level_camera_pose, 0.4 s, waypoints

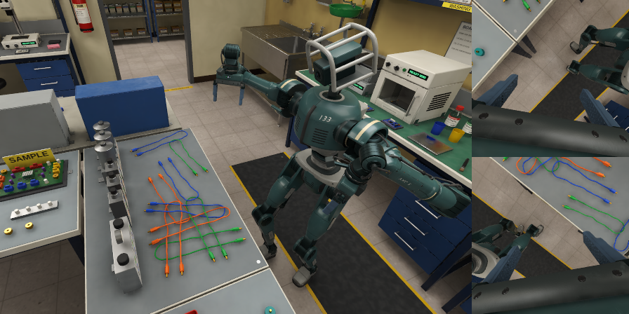R -19 573 1129, -6 97 -25, -96 1 27, 110. L 339 648 606, -21 97 15, 58 -1 82, 110. Base. Camera 940, 2 62 78, 100 -3 0
R495643532494597475404501527110 L585662402479597515558499582110 B500500500

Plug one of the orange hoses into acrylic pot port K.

L584662402479597515558499582110 B616488454
